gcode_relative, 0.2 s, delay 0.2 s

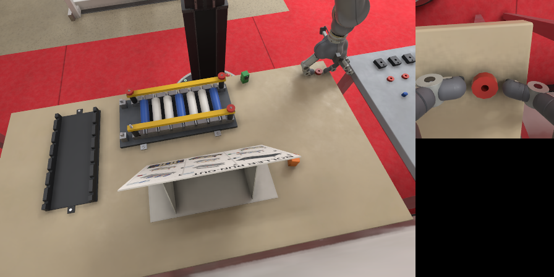R 374 440 855, 0 6 -100, 3 100 6, 40, tips 0 -33 158, 30 125 157, 0 30 160, -30 122 159. Base. Camera 988 -84 1594, -44 2 -90, 11 99 -3

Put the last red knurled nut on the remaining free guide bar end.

G91 G1 X0.1 Y-0.2 Z-1.2 A0.0 B0.0 C0.0 S10.1
M100 (thumb) 0.0 13.0 -4.1
M100 (index) 0.0 -7.1 6.1
M100 (middle) 0.0 -17.8 -7.1
M100 (ring) 0.0 -6.1 4.9
